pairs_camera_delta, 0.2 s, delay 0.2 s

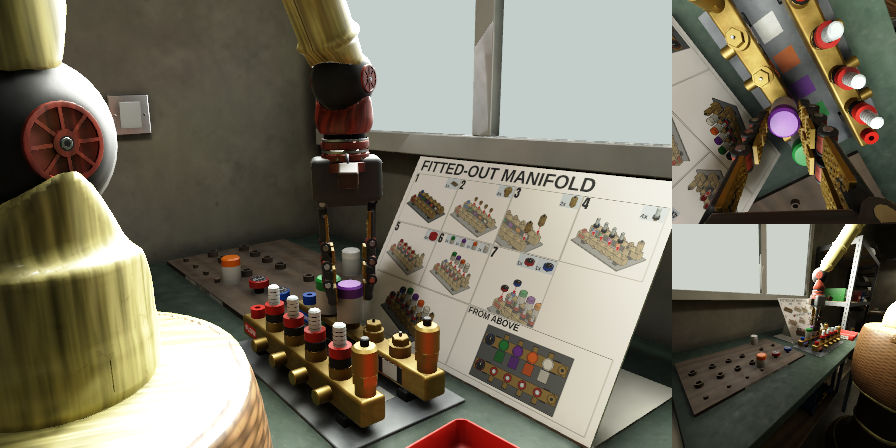R 19 85 762, 4 97 22, -100 5 -5, 36. Base. Camera 1215, -3 -97 -22

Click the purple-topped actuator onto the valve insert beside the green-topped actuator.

position x=+0 y=+12 z=+2 grip=-10 | base forward=+0 left=+0 turn_left=+0.0
